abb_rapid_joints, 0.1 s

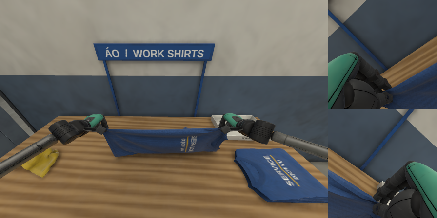R joints 55 79 -69 118 -158 41 -111, 531 -308 262, 39 0 -92, 92 0 39, 2, tips 14 34 124, 21 50 126, 4 51 127, -13 49 122, -27 49 109. L joints 12 65 -19 118 26 -49 47, 526 309 261, 37 0 -93, -93 0 -37, 0, tips 16 -36 125, 22 -51 126, 3 -50 127, -12 -47 122, -27 -49 109. Torso joints 382. Base. Head 0 32. Camera 98 0 661, 84 0 -55, 0 -100 0
T_ROB_R: MoveAbsJ [54.5,78.6,-68.9,117.5,-157.8,41.4,-111.1], vmax, fine, tool0;
T_ROB_R: g_MoveTo 1.7;
T_ROB_R: Set_thumb [14.3,33.7,124.4];
T_ROB_R: Set_index [21.3,50.1,125.6];
T_ROB_R: Set_middle [4.5,50.7,126.8];
T_ROB_R: Set_ring [-13.1,49.2,122.3];
T_ROB_R: Set_little [-27.2,49.1,109.2];
T_ROB_L: MoveAbsJ [12.1,65.1,-18.9,118.2,26.4,-48.8,46.6], vmax, fine, tool0;
T_ROB_L: g_MoveTo 0.0;
T_ROB_L: Set_thumb [15.6,-36.2,125.3];
T_ROB_L: Set_index [21.8,-51.1,125.9];
T_ROB_L: Set_middle [2.9,-50.1,126.7];
T_ROB_L: Set_ring [-12.4,-46.9,122.0];
T_ROB_L: Set_little [-27.1,-48.9,109.3];
Set_torso [381.8];
Set_base [0.0,0.0,0.0];
Set_head [0.0,32.0];

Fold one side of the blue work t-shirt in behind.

T_ROB_R: MoveAbsJ [52.3,80.3,-69.7,119.3,-161.0,40.3,-108.1], vmax, fine, tool0;
T_ROB_R: g_MoveTo 0.0;
T_ROB_R: Set_thumb [20.7,76.8,100.1];
T_ROB_R: Set_index [18.0,24.4,111.4];
T_ROB_R: Set_middle [5.1,35.3,118.0];
T_ROB_R: Set_ring [-12.6,47.0,121.3];
T_ROB_R: Set_little [-27.1,49.1,109.2];
T_ROB_L: MoveAbsJ [7.1,67.1,-17.5,120.2,24.1,-47.2,50.0], vmax, fine, tool0;
T_ROB_L: Set_thumb [21.6,-82.5,98.4];
T_ROB_L: Set_index [17.9,-24.6,111.8];
T_ROB_L: Set_middle [5.6,-35.0,118.2];
T_ROB_L: Set_ring [-12.4,-47.5,121.9];
Set_base [0.0,-0.1,0.0];
Set_head [-0.1,32.0];
